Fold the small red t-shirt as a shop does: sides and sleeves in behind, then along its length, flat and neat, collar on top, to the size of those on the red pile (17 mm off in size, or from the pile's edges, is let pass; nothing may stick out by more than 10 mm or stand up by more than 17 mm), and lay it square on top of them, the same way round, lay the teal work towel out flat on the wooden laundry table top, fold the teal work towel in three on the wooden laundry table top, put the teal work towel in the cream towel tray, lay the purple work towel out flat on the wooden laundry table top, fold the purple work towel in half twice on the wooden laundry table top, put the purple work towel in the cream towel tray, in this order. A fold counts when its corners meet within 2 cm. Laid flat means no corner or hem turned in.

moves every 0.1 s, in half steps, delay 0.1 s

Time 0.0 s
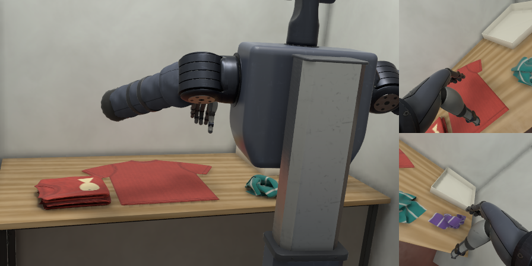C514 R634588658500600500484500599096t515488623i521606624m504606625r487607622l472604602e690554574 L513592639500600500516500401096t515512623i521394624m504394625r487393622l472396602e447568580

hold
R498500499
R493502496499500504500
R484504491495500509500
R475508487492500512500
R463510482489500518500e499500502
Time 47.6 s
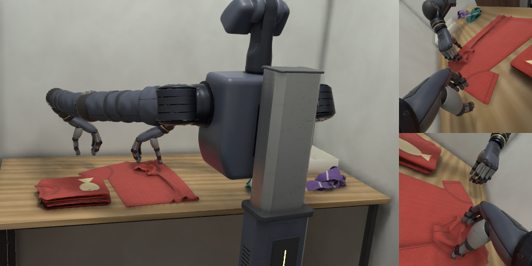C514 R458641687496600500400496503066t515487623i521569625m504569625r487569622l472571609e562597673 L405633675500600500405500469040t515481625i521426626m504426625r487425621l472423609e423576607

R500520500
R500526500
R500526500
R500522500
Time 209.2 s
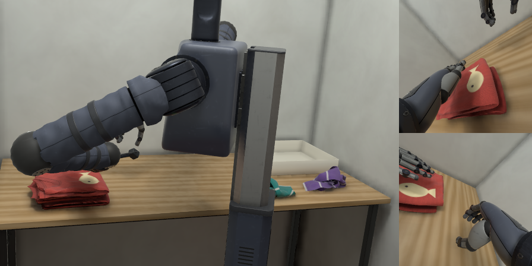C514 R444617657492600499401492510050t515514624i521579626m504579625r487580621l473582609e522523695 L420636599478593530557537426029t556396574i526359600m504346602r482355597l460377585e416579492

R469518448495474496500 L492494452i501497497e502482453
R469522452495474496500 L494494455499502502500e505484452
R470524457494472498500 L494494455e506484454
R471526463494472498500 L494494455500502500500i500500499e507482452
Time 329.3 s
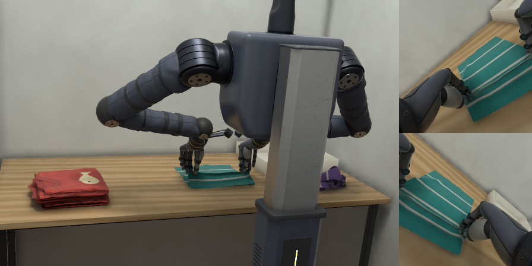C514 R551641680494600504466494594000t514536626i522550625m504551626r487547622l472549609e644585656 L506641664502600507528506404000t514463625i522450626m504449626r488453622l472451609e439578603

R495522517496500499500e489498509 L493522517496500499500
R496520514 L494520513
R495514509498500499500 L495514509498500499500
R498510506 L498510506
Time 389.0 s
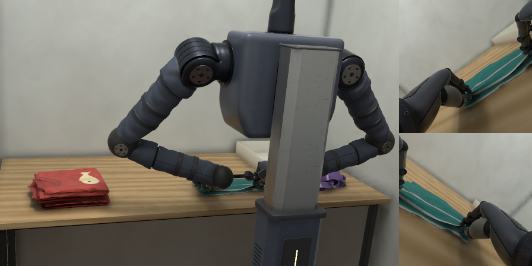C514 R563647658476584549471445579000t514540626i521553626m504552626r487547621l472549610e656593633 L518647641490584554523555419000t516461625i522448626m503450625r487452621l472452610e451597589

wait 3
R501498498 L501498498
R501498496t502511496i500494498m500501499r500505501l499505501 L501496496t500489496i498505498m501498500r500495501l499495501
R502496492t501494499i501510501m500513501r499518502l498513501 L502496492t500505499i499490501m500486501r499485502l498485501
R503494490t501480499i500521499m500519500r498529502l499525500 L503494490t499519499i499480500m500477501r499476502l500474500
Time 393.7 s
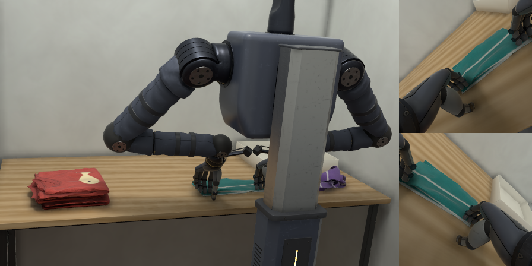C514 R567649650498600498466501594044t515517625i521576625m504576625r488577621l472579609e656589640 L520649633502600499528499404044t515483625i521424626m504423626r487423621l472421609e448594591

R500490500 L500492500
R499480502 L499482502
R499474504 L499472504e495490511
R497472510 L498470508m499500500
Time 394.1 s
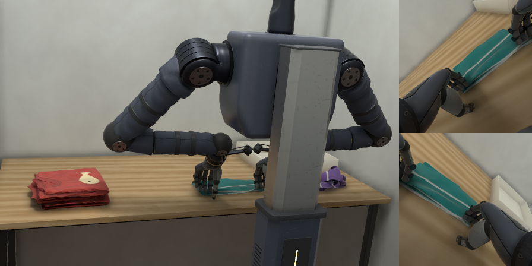C514 R567647650498600498465501594044t515517625i521576625m504576625r488577621l472579609e656589641 L520647633502600499528499404044t515483625i521424626m505424626r487423621l472421609e447593591

R494472513 L496472514
R494480513 L496480514
R497488512 L494488513
R498494508 L496494507
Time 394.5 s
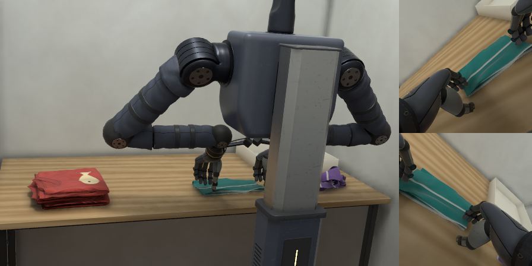C514 R566641653498600498466501594044t515517625i521576625m504576625r488577621l472579609e656587643 L520641635502600499528499404044t515483625i521424626m504424626r487423621l472421609e446591593

hold
hold
hold
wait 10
R496498507t500506500i500495500m500495500r500495500l500496500 L506500500
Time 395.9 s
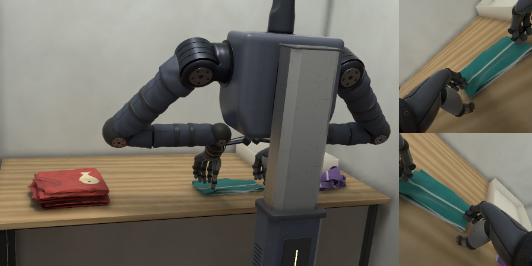C514 R566641654498600498466501594044t515517625i521576625m504576625r488577621l472579609e656587643 L519641636502600499528499404044t515483625i521424626m504424626r487423621l472421609e446591594

R489494516498500499500 L515500500
R482492526499498498500t500506500i500495500m500495500r500495500l500496500 L525500500498498499500
R475492537499496498500t500505500i500494500m500495500r500495500l500495500 L533502501498496499500
R471492540496496499500t500505500i500495500m500495500r500495500 L535502499
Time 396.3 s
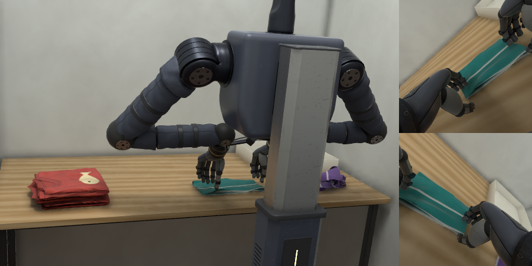C514 R562640659500600497464503593031t515524625i521570626m504570625r488571621l472574609e652588646 L524641636502600498529498404044t515483625i521424626m504424626r487423621l472421609e451594596

R467494539496496499500t500505500i500494500m499495500r500495500l500495500e471498531 L534502499500498500500e532518519
R465498536498498499500t500506500i500494500m499495500r500495500l500495500 L530502498500496500500e531514517
R464502532t500505500i500494500m500495500r500495500l500495500 L527502499498496499500e530514512
R461506529t500505500i500494500m500495500r500495500l500495500 L525504499498496499500e527514507
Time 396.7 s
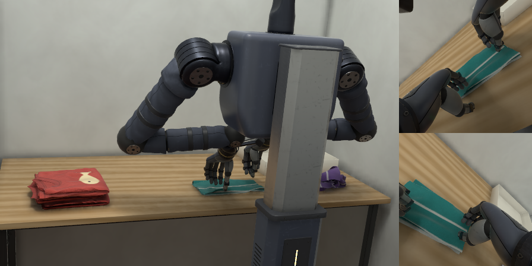C514 R556639666500600495463505593019t515530625i521563626m504564625r488565622l472568609e647588651 L530641636502600498531498405044t515483625i521424626m504424626r487423621l472421609e456597598

R458512526t500506500i500494500m500495500r500495500l500494500 L523508500e523512506
R456516523t500506500i500494500m500495500r500495500l500494500 L520516501e518510503
R459518520t500506500i500494500m500494500r500495500l500494500 L516522500e515510500
R467514514t500506500i500494500m500494500r500495500l501494500 L511520499
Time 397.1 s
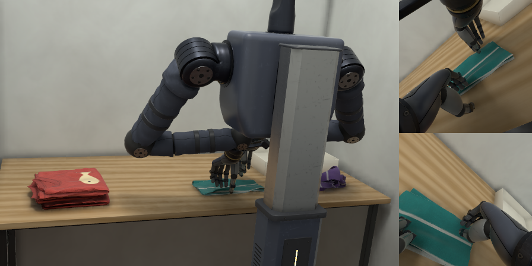C514 R546642672500600495463505593003t515537625i521555626m504557626r488558622l472560609e636591655 L535645636502600498533497405044t515483625i521424626m504424626r487423621l472421609e462600600

R477512508t500506500m500494500r500495500l501494500 L506516500
R489516503t500504499i500497499m500499500r500494500l500495500 L502514501
R498522499t500508497i499495498m500498499 L500516500
R502520499t500506498i499496498 L500514500
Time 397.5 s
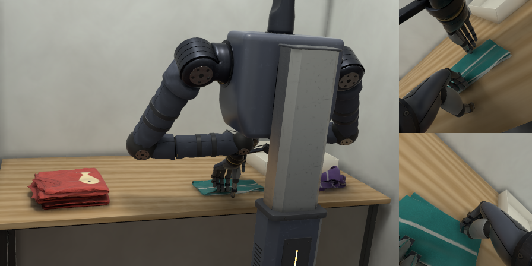C514 R543646673500600495463505593000t515542625i521552626m504553625r488552622l472553609e633593654 L536648636502600498532497405044t515483625i521424626m504424626r487423621l472421609e463601599

R500516500 L500512500
R500514500i500495499r500496500l500497500 L500508500
R500510500t501509497i500492498m500498499l500496500
R500506500t502514495i499490497m501497499 Lm500499500
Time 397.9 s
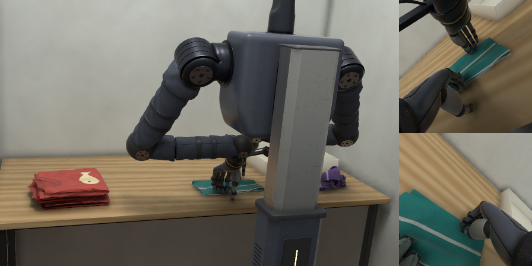C514 R543649673500600495463505593000t515543624i521552626m504552625r488548622l472551610e633594653 L536650636502600498532497405043t515483625i521424626m504424625r487423621l472421609e463601598

R500502500
Lm501499500
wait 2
R500502500 Lm500499500
R500504500
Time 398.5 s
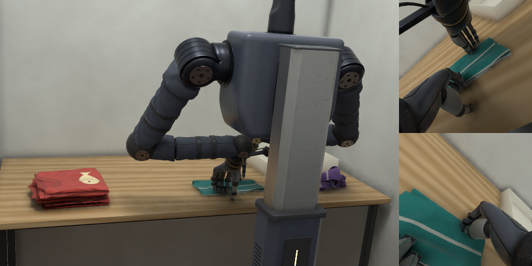C514 R543649673500600495463505593000t514544624i521551626m505551625r488547622l472549609e633594653 L536650636502600498532497405044t515483625i521424626m504424625r487423621l472421609e463601598

R499504502
R498502506 L500504500
R497502510
R494502513
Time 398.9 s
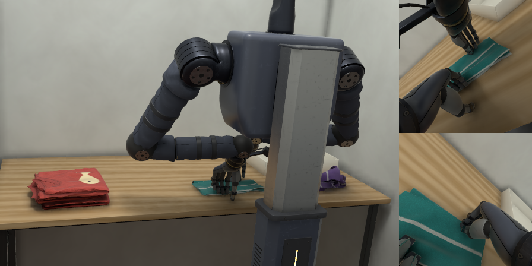C514 R543650674500600495463505593000t514544624i521551626m505551625r488547622l472549609e633594654 L536650636502600498533498405044t515483625i521424625m504424625r487423621l472421609e463601598

R493502517
R492502521
R491502525
R491502526 Lm499499501
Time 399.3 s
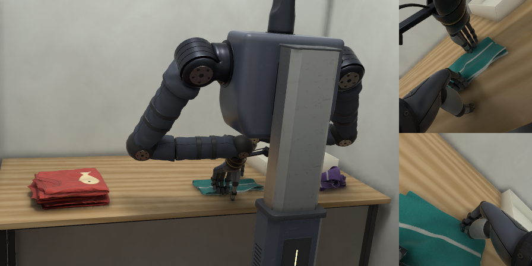C514 R541650677500600495463505593000t514544624i521551626m505550625r488547622l472549609e631594655 L536650636502600498533498405044t515483625i521424625m504424625r487423621l472421609e463601598

R490502530
R490502530
R488502528e488492515
R489500526
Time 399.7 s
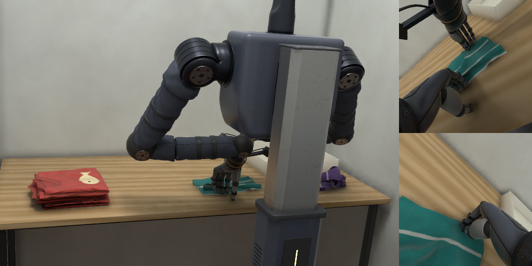C514 R539650683500600495463505593000t514544624i521551626m505551625r488547622l472549609e629592657 L536650636502600498532498405044t515483625i521424625m504424625r487423621l472421609e463601598

R492502523 Lm500499501
R494502515
R498500508
hold
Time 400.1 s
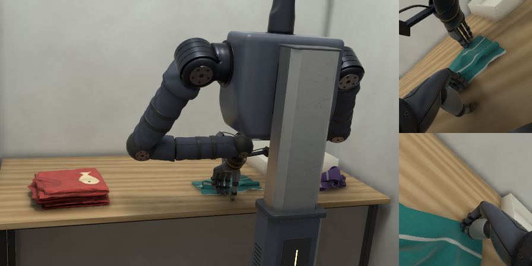C514 R537650687500600495463505593000t514544624i521551626m505551625r488547622l472549609e627592659 L536650636502600498532498405044t515483625i521424625m504424625r487423621l472421609e463602598

hold
hold
R499502504 Lm500498501
R498502508
R496502514
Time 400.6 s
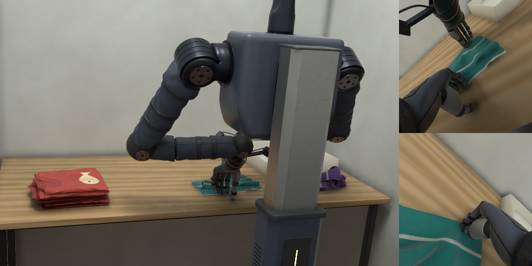C514 R537650688500600495463505593000t514544624i521551626m505551625r488547622l472549609e627592659 L536650636502600498532498405044t515483625i521424625m504424625r487423621l472421609e463602598

R492502521500502500500 Li499500500
R490502528 Li499500499
R489502532498504499500 Lm500498500
R488500536
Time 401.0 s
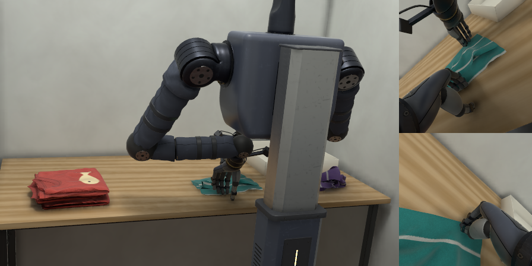C514 R536650693500600495464505593000t514544624i521551626m505551625r488547622l472549609e624591660 L536650636502600498532498405044t515483625i520424625m504424625r487423621l472421609e463602598

R488500538500504500500 Li501500501
R487502540502504501500 L498502499
R488502538500504500500
R488500538500504500500 Lm500499501
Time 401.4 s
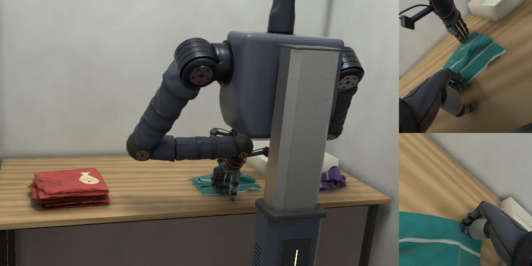C514 R533650701500600495467505594000t514544624i521551626m505551625r488547622l472549609e620590662 L536650636502600498532497405044t515483625i521424626m504423625r487423621l472421609e463601598

R486502538i500491497e478490513
R488502538500504500500e477488515
R488500538
R486500538
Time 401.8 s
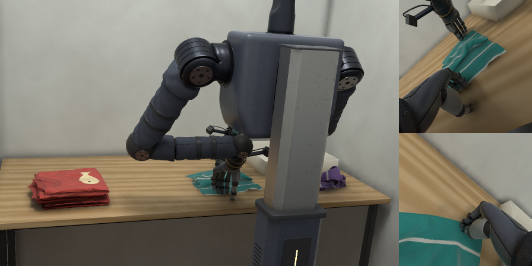C514 R530650709500600494469506595000t514544624i522550626m505551625r488547622l472549609e614588665 L536650636502600498532498405044t515483625i521424626m504423625r487423621l472421609e463601598

R488500538502502501500i498492497m500497499
R486500536
R488500538500502500500
R486500538500502500500 Lm500500501
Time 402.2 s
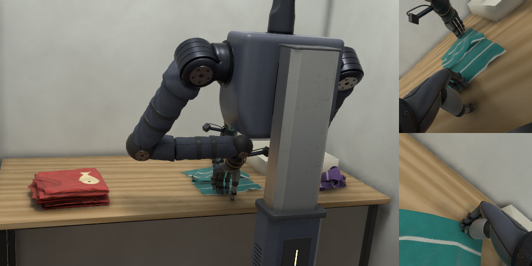C514 R528650717500600494470505595000t514544624i521550626m504550625r488547622l472549609e609587667 L536650636502600498532498405044t515483625i521424626m504423625r487423621l472421609e463601598

R486502538
R486500536502502501500
R489500534 Li500499499
R490500528500502500500
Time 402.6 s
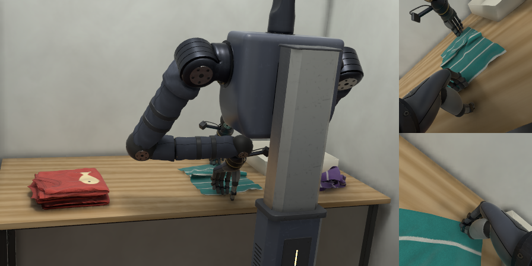C514 R525650724500600494471505596000t514544624i521550626m504550625r488547622l472549609e604585668 L536650636502600498532498405044t515483625i521424626m504424626r487423621l472421609e463601598

R492500523
R494502515 Lm499499500
R497502510 Li500500501
R498500506
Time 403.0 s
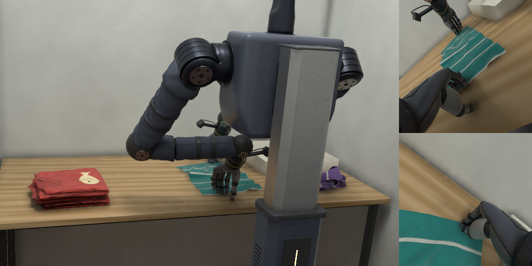C514 R523650729500600494472505596000t514544624i521550626m504550625r488547622l472549609e599584669 L536650636502600498532498405044t515483625i521423625m504424625r487423621l472421609e463601598

hold
Li500501500
hold
hold
hold
hold
Lm501500500
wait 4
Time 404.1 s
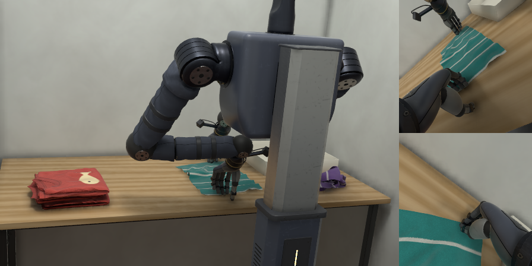C514 R523650730500600495472505596000t514544624i521550626m504550625r488547622l472549609e599584669 L536650636502600498532497405044t515483625i521424625m504424625r487423621l472421609e463601598

hold
hold
Lm499499501
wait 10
Lm500499500
hold
hold
hold
hold
hold
R500494500 L500496500
R500486500 L500488500
R502478501 L498476501
R504474499 L495470503m500501500e495490511
R504482499 L497480503
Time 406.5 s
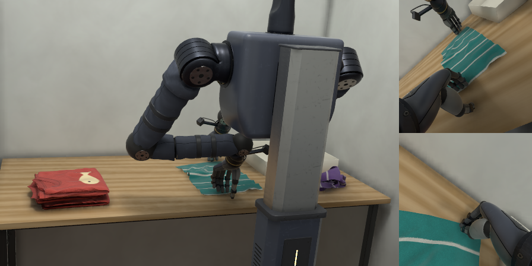C514 R523647730500600495472505596000t514544624i521550626m504550625r488547622l472549609e600583670 L536646636502600498533497405044t515483625i521424625m504423625r487423621l472421609e463601599

Rt502504499i499498499m500500499r500504500l501504500
R500500500t501501499i500500499m499501500
hold
Rl500501500 L498498499
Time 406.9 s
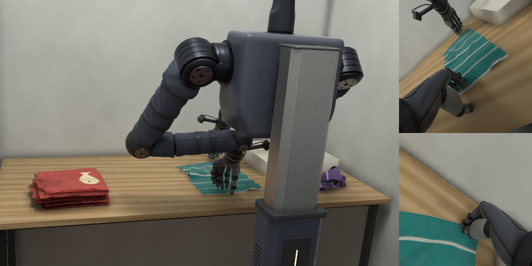C514 R524645730500600495472505596000t514542624i521550625m504551625r488550622l473552609e601582670 L535645636502600498532497405044t515483625i521424625m504424625r487423621l472421609e463600600

R502496501t501496500i501507501m500506501r499507501l498506501 L492494508
R504494499t501484501i502519502m500515501r499518501l498515501 L480488519
R510490501502498501500t501477500i501526501m501518500r500522501l499522500 L463480536502500499500
R515486500502496501500t500480500i499517499m500519500r501515499l501519499e525492507 L448474552e454464510
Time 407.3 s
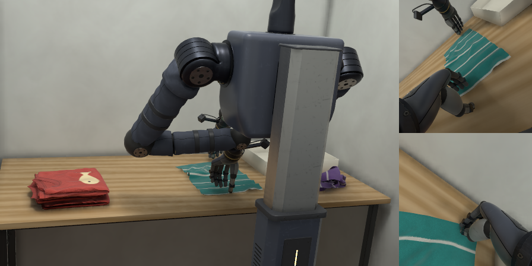C514 R524644730500600495472505596013t514532625i522560628m504561626r487563623l471563611e603582670 L532643639502600498532497405044t515483625i521424625m504424625r487423621l472421609e459598600

R517486498502494501500t500489499i499512498r501510499 L439472564e449456513
R519488499499494502500r500505499l501505499 L437472572502502501500e449454511
R521492499499494502500 L438478576504502499500e456458509
R519492499502494501500t501500500i499501500 L441484579e464462509
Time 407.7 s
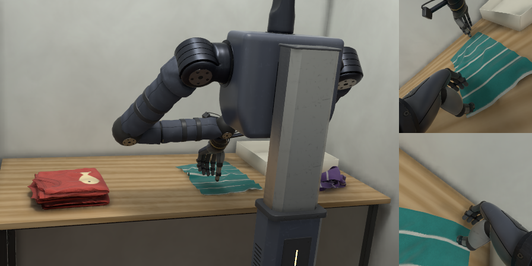C514 R528641730499600496468504595043t514517624i522575626m504576626r488576622l472578609e607581671 L521638652503600499532498405044t515483625i521424625m504424625r487423621l472421609e451590602

R517494498502494501500 L447490581e476466512
R517496498 L453496583502500501500e486472515
R519502499500498500500 L456504585e494478521
R517506498500498500500 L458510586500498500500e501482525
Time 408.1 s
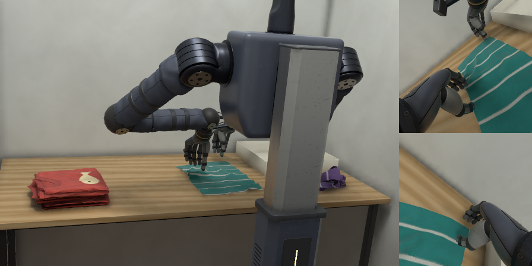C514 R532640729499600497465503594044t515517624i521577626m504576626r488577622l472579609e613581671 L508636671503600500531499405044t515483625i521424625m504424625r487423621l472421609e445582606

R517508498 L459516588498498499500
R515512498 L461522589498498499500
R515516498 L465528584498496499500
R513516497 L471528575
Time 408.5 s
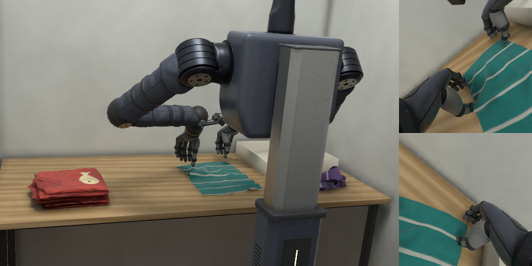C514 R535642729498600497464502593044t515517624i521577626m504576626r488577622l472579609e616582670 L500640691503600499533498406044t515483625i521424625m504424625r487423621l472421609e448580613

R511514499 L481524555500498500500
R507510498 L489518534e514496518
R502514499 L493520519
R501520498 L494524513
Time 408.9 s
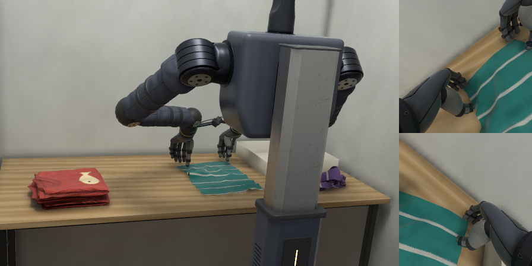C514 R537645729499600497464502593044t515517624i521577626m504576626r488577622l472579609e617583669 L496645701504600498534497406044t515483625i521424625m504424625r487423621l472421609e452580617

R499520498 L498524506
R500516500 L499518502
R500512500 L500512500
R500506500 L501506498
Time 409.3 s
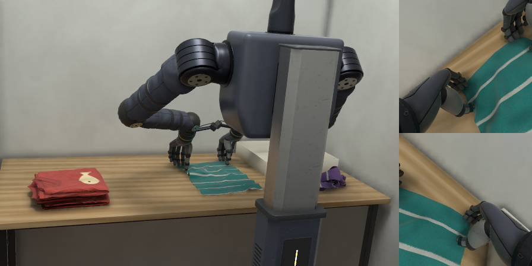C514 R537649729499600497464503593044t515517624i521577626m504576626r488577622l472579609e616584668 L495649703504600498534497406044t515483625i521424625m504424625r487423621l472421609e454581617

hold
R500502500m501500500 L500502500
hold
hold
L499502502i500499500m500499500
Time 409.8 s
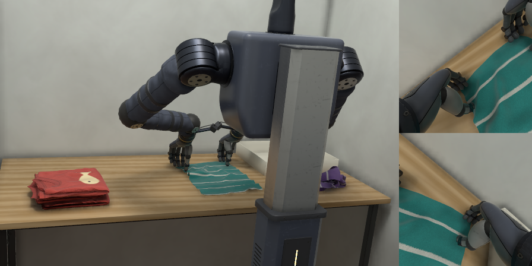C514 R537650729499600497464502593044t515517624i521576626m504576625r488577622l472579609e616584668 L495650703504600498534497406043t515483625i521424625m504424625r487423621l472421609e454582617

R499502502 L498502506
R499502504m500501500 L495500511498502499500
R498502506 L493500517498504499500
R498502508 L493500519500504500500
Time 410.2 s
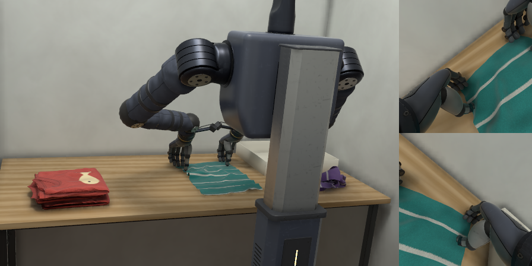C514 R537650729499600497464502593043t515517624i521576625m504576625r488577622l472579609e615584668 L495650705504600498533497406044t515483625i521424625m504424625r487423621l472421609e455581619

R498502508 L490500520500504500500
R500502506i501500500 L490500520500504500500
R500502506m499502500 L490502520500504500500
R500502508 L493500519500504500500
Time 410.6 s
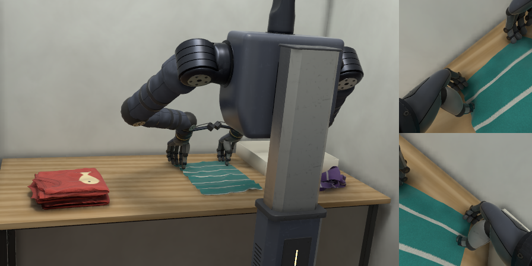C514 R537650731499600497464502593043t515517624i521576625m504576625r488577622l472579609e615584669 L493650709504600498530497405044t515483625i521424625m504424625r487423621l472421609e456580620

R498502508i500501500 L493500519500504500500i500499500
R498502508 L492502521500504500500
R498500508m500501501 L490502520500504500500
R500500508 L491500518500504500500
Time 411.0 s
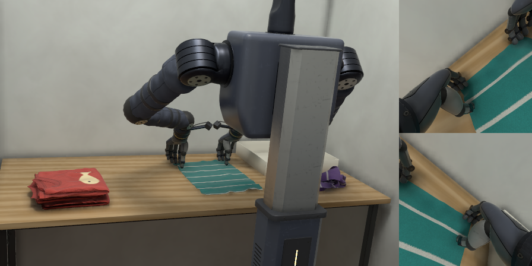C514 R537650732499600497464502593044t515517624i521576625m504577625r488577622l472579609e613583669 L491650713503600497527497404044t515483625i521424625m504424625r487423621l472421609e457579623

R500502506 L493500517500504500500
R499502504 L494502513500504500500
R499502504 L497502510m500500501
hold
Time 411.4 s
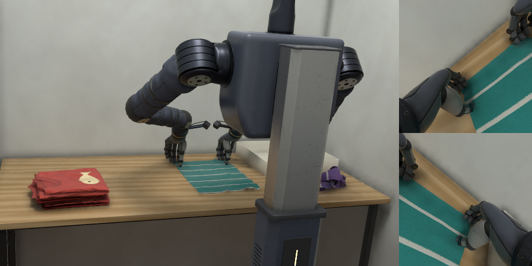C514 R537650733499600497464502593044t515517624i521576625m504576625r488577622l472579609e613583669 L490650716503600497524497403044t515483625i521424625m504424625r487423621l472421609e458578624

Rm500502501
hold
Ri499500500 Lm500498500
R500500500m501502501 L500500500
R500496500 L500494500i500501500
R500488500 L500488500
R501478498i501500500 L501478498e487486501
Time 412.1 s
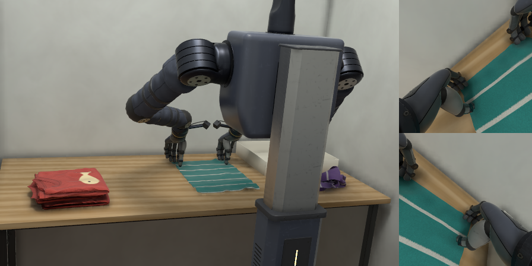C514 R537649733499600497464503593044t515517624i520576625m505577626r488577622l472579609e613583670 L490649716503600497524497403044t515483625i521424625m504423625r487423621l472421609e458578624

R502472492m499499499 L500474492
R506478487 L504478486502498501500m500501500
R506484479501500502500 L510484480504496501500
R510486470503498503500 L514486471506494502500
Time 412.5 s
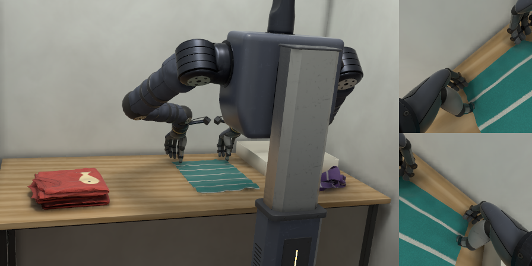C514 R537644731498600497464502593044t515517624i521576625m504577625r488577622l472579609e617582669 L490644714503600498525498403044t515483625i521424625m504423625r487423621l472421609e454576622

R512486462e539500492 L516486463506492500500
R514492456501498502500e538500492 L517492459504492499500
R514500456501498502500 L517500459i500499500
R513510458 L517510459502498501500
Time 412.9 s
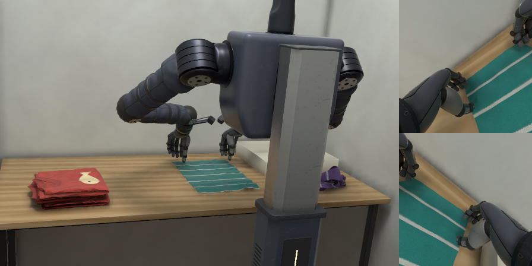C514 R539642724496600499463500593044t515517624i521576625m504576625r488577622l472579609e623583668 L493642707503600503530502405043t515483625i521424625m504424625r487423621l472421609e452578619

R513516460 L517514461
R509516467 L515516469
R509514475 L510516478e498504493
R506518487 L506520487
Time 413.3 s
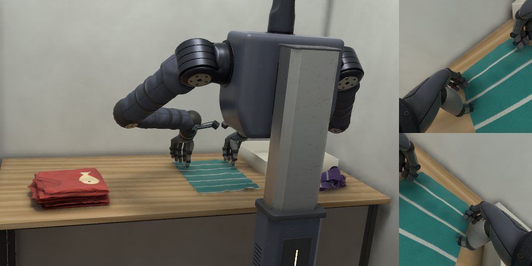C514 R542645716496600499463499593044t515517624i521576625m504576625r488577622l472579609e628585664 L497644699503600504531503405044t515483625i521423625m504424625r487423621l472421609e450581614

R501522496 L501520496
R498520499 L500520500
R498514499 L499514502
R500510500 L500510500
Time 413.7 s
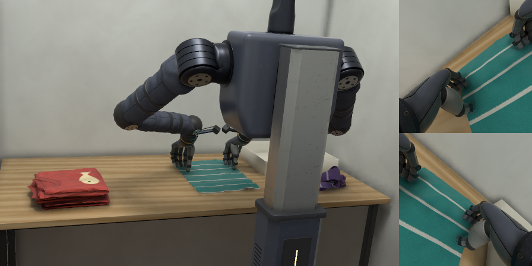C514 R543649714496600499462499593044t515517624i521576625m504576625r488577622l472579609e628587663 L497649698503600503531502405044t515483625i521423625m504424625r487423621l472421609e451583613

R500506500
L501502498
hold
hold
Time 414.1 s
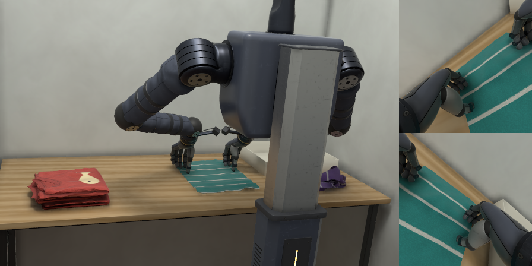C514 R542650714496600499462499593044t515517624i521576625m504576625r488577622l472579609e628587663 L497650698503600503531502405043t515482625i521423625m504424625r487423621l472421609e451583613

Rt500505500i500495500m500495500r500495500l500494500 Lt500495500i500505500m500505500r500505500l500505500
R502502499
Ri500495500r500495500l500494500 Lt500495500i500505500m500505500r500505500l500505500
Rt500504500i500495500m500496500r500495500l500495500 Lt500495500i500505500m500505500r500505500l500505500
Ri500495500m500496500r500495500l500495500 Lt500495500i500505500m500505500r500505500l501505500
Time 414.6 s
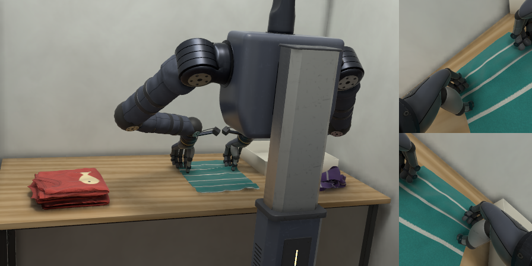C514 R543650714496600499462499593035t515521624i521571625m504572625r488571622l472572609e628587663 L498650698503600503531502405034t515478625i521429625m504429625r487429621l472427609e451583613

Rt500504500i500495500m500496500r500495500l500495500 Lt500495500i500505500m500505500r500505500l501505500
Rt500504500i500495500m500496500r500495500l501495500 Lt500495500i500505500m500505500r500505500l500505500
Rt500505500i500495500m500496500r500495500l501495500 Lt500494500i500505500m500505500r500505500l500505500
Rt500505500i500495500m500496501r500495500l500495500 Lt500494500i500505500m500505500r500505500l500505500
